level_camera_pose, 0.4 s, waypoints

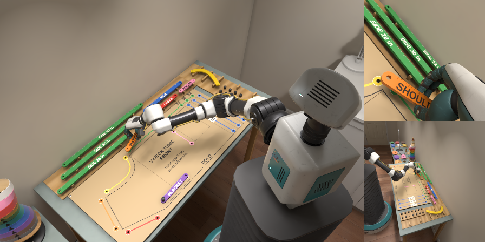R -229 1181 947, -4 100 1, -94 -4 33, 19, tips 15 29 124, 24 64 125, 6 64 125, -10 42 56, -22 42 51. Base. Camera 1248, 0 75 66, 100 0 0
R443795487496600501406496533019t500500500i500500500m500500500r500500500l500500500 B500500500

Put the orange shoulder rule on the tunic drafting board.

R434795450496600499400496496005t501513496i499494498m500493497l501500500
